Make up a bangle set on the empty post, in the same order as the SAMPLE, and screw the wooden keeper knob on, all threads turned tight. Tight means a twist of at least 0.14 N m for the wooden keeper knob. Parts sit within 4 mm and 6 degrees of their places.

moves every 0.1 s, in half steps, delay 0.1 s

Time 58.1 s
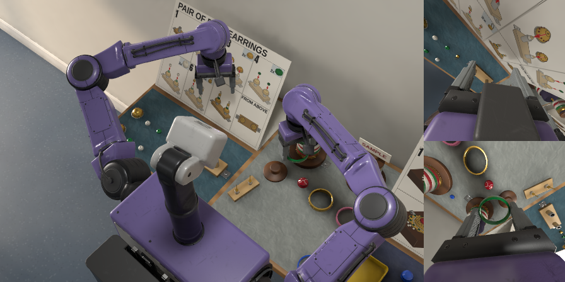C556 R538829462500600499406499466067e570770383 L483822509500600500600500500080e403779491

R560484598e454532566
R542504570e466528548
R524516540
R512516518
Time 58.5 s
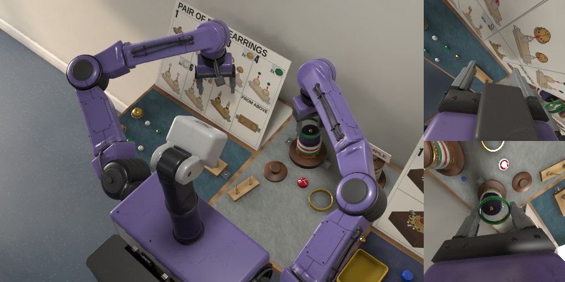C556 R547826476499600499406499466067e563774394 L483822510500600500600500500080e403779491

hold
hold
hold
hold
R500512500
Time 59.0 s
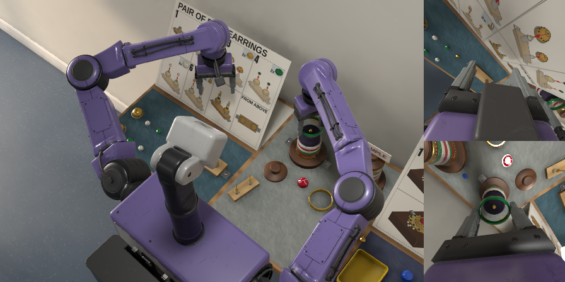C556 R548828478500600500406500466067e562775395 L483822510500600500600500500080e403779491

R500524500
R500536500
R500540500
R500544500
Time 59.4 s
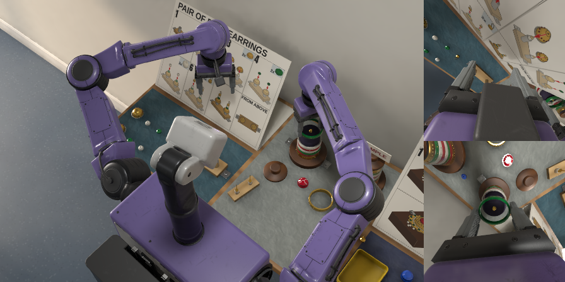C556 R548831478500600500406500466067e562776396 L483822510500600500600500500080e403779491

R500548498
R500544498e510522502
R500534498500500500513e510520500
R500520500
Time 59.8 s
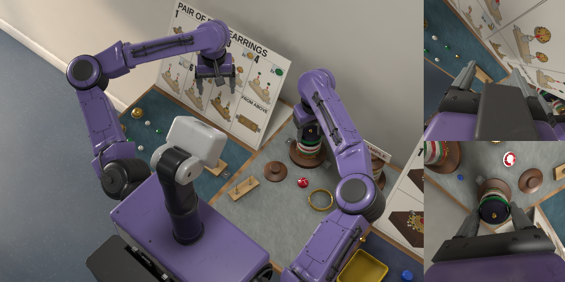C556 R548838478500600500406500466067e563779396 L483822510500600500600500500080e403779491

hold
hold
hold
hold
R500466492
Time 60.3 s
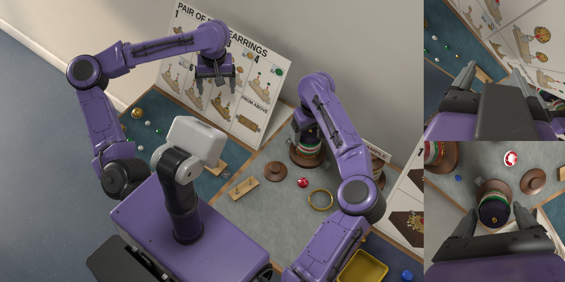C556 R548840478500600500406500466080e564781396 L483822510500600500600500500080e403779491

R502438478
R508432442
R512458402e558458412
R516496372e578476390
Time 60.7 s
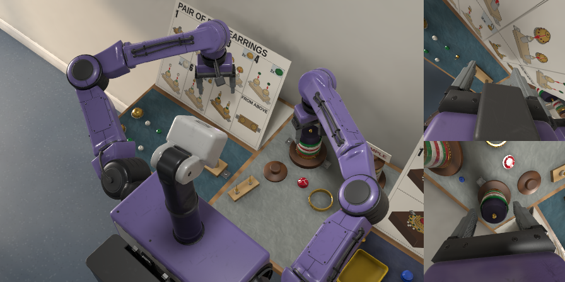C556 R548834476500600500406500466080e565776393 L483822510500600500600500500080e403779491

R518526358
R518548360
R516564366
R514572386e552526406
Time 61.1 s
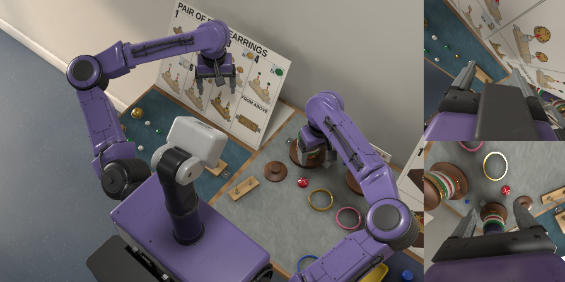C556 R551835455500600501406501466080e577773375 L484822509500600500600500500080e403779491

R510572408e540534428
R506562440
R504544468 L500500500
R500526488
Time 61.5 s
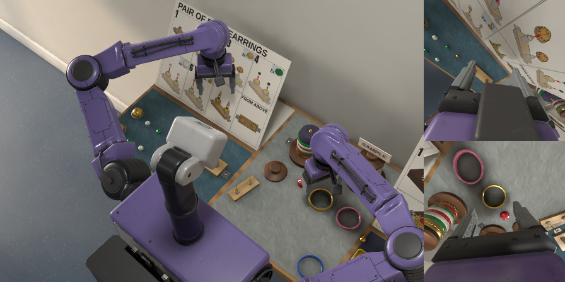C556 R553846439500600501406501466080e584777362 L483822509500600500600500500080e403779491

R500512496
hold
hold
hold
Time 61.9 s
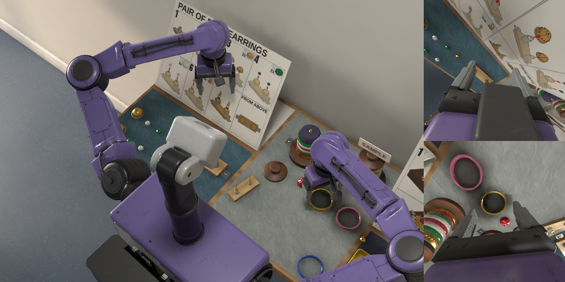C556 R553849438500600500406500466080e585779362 L483822510500600500600500500080e402779491

hold
R502522502
R504546502
R504560502
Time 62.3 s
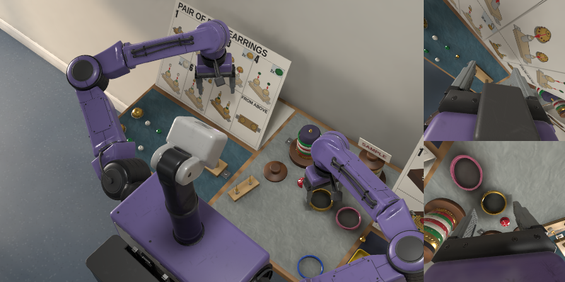C556 R553849438500600500406500466080e585779362 L483822509500600500600500500080e402779491

R502556500
R500542500
R498530500e506520502
hold
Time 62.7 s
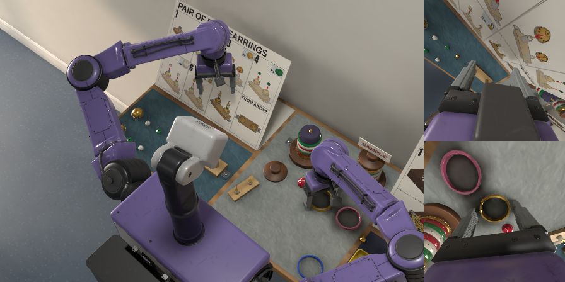C556 R554858438500600500406500466080e586782363 L483822510500600500600500500080e402779491

R500506500
hold
R500500500500500500482
R500500500
